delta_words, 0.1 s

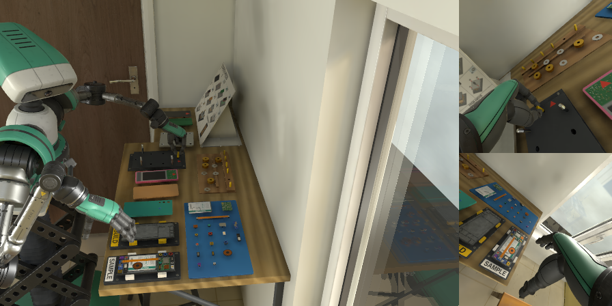R -297 732 872, 0 100 0, 99 0 14, 96, tips 15 -12 123, 21 106 124, 4 106 125, -13 107 122, -28 104 102. L -193 868 1571, 1 100 0, -99 1 -14, 0, tips 15 -39 124, 16 -56 125, 7 -45 62, -10 -43 56, -22 -42 51. Base. Camera 1761, 1 48 88, 100 -3 0

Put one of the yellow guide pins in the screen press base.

R right 0 L left 1 down 5 away 1 open 1t502490497i501509497m500500500r500500500l501501500 B500500500
